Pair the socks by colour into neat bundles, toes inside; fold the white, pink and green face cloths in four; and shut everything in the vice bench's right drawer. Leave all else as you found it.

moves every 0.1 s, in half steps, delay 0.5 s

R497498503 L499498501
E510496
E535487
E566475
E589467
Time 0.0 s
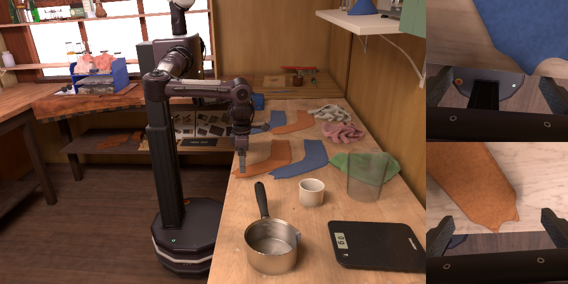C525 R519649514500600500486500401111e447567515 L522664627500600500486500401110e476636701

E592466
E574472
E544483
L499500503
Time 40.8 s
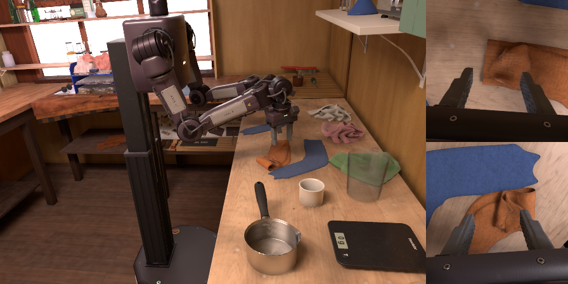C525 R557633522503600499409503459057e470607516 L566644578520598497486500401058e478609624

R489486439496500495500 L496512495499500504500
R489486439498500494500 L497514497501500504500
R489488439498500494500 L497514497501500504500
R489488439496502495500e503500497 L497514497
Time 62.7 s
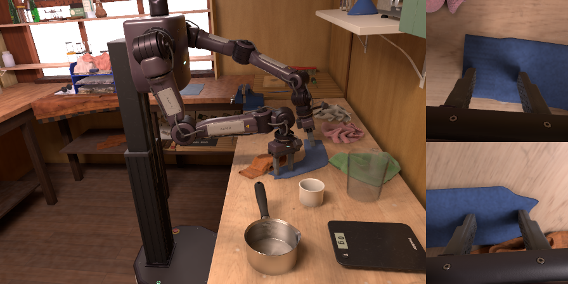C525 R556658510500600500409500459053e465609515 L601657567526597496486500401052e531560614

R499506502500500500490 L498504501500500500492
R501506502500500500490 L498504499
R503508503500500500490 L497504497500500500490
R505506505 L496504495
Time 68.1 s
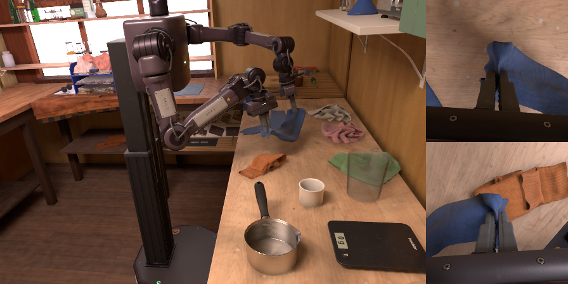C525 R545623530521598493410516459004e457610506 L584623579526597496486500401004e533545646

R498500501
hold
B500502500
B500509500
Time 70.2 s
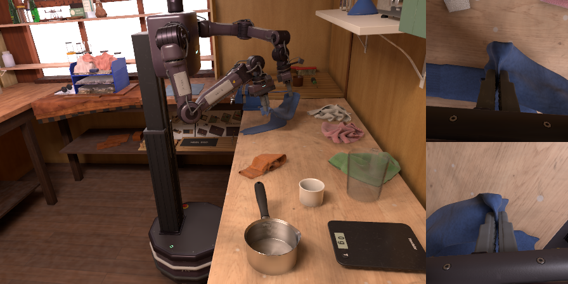C525 R556623594521597493410517459004e467610566 L595624643526597496486500401004e544545707

hold
hold
B500500500
hold
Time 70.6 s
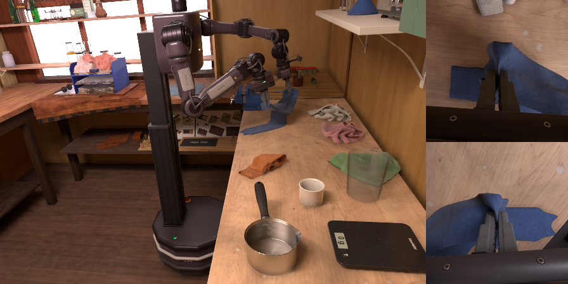C525 R558623610521597493410517459004e470610585 L598624659525597496486500401004e547545725

hold
hold
hold
hold
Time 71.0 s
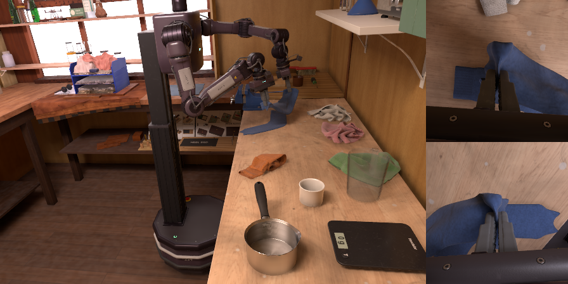C525 R558624609522597493410517459004e470610586 L597623659526597497486500401004e547545726

hold
hold
hold
R496502499 L496502501
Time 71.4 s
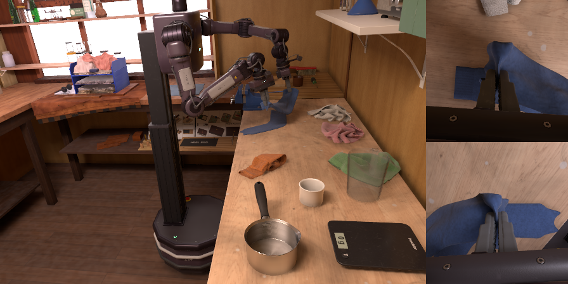C525 R558623611521597493410517459004e470610586 L598624660526597496486500401004e547545727

R491508498 L494508500
R487520498501500502500 L489516499
R483528499 L489522497
R484532501503500503500 L489528499501500502500
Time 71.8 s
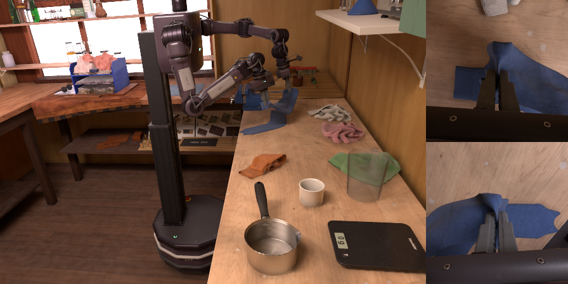C525 R558623610522597493410517459004e470610586 L598624660526597496486500401004e547545727

R485532500503500503500 L487530499
R488532501502500506500 L488532501501500502500
R488534503502500508500 L488532503501500502500
R489534505502498508500 L489532505501500504500
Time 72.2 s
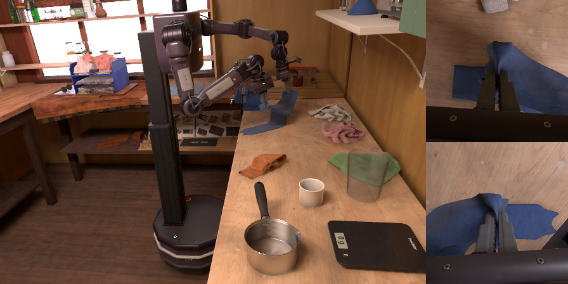C525 R556628610520598493410516459004e467610586 L596627659525597496486500401004e546547727

R490532507502498508500 L490532509
R488530510502500508500 L486530510501500502500
R483528513502500506500 L483528513501500502500
R479526514502500506500 L482526516501500502500
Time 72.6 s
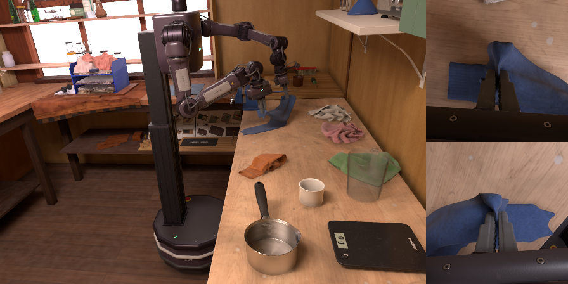C525 R554635610516599495409512460004e463611588 L594635660523597497486500401004e546550726

R479524514504500505500 L480526516501500502500
R482526516504500505500 L479524514501500502500
R481528514502500506500 L481526514501500502500
R482528511502498506500 L483530513501500502500e497508503
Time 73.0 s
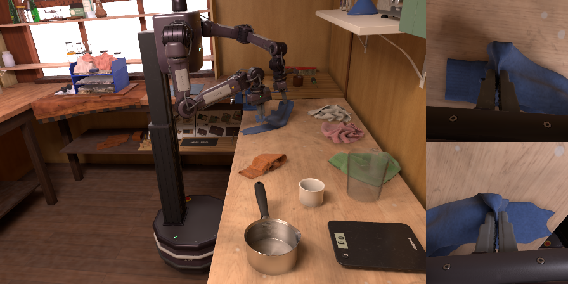C525 R551643612510599497409508459004e461611590 L592642662521598498486500401004e545554727

R484530511502498506500 L484530511499500502500
R486532510502500506500 L486528510499500502500
R488530510502500506500 L488528508501500502500
R491522505501500504500 L491522505
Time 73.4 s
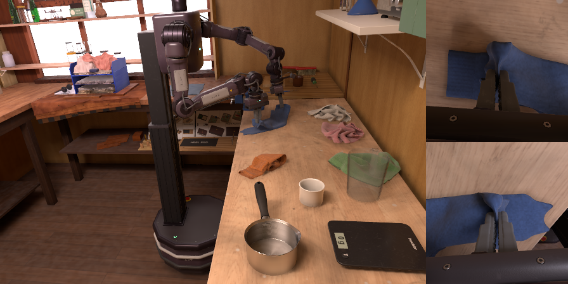C525 R548648615506600498409505459004e459611591 L588647665520598498486501401004e544556729

R494512502 L494514502
R496506501
L496500501
hold
